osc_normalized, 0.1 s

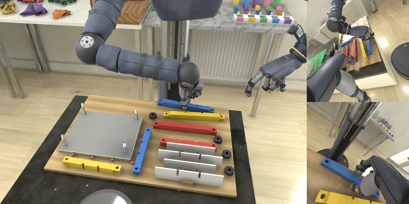R 329 -57 41, 0 0 -100, -89 45 0, 27, tips 15 26 124, 23 68 125, 6 67 125, -10 40 66, -22 39 60. L 440 180 147, 0 0 -100, 5 100 0, 96, tips 15 12 123, 24 -105 124, 6 -106 125, -10 -40 67, -21 -39 60. Base. Camera 1040 -292 635, -77 12 -62, 17 99 -2

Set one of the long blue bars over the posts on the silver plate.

[0.000, 0.000, 0.000, 0.000, 0.000, 0.000, 0.44, 0.000, 0.000, 0.000, 0.000, 0.000, 0.000, 0.000, 0.000, 0.000, 0.000, 0.000, 0.000, 0.000, 0.000, 0.000, 0.001, 0.002, -0.002, 0.000, 0.000, 0.000, -1.00, 0.000, 0.000, 0.000, 0.000, 0.000, 0.000, 0.000, 0.000, 0.000, 0.000, 0.000, 0.000, 0.000, 0.000, 0.000, 0.000, 0.000, 0.000]
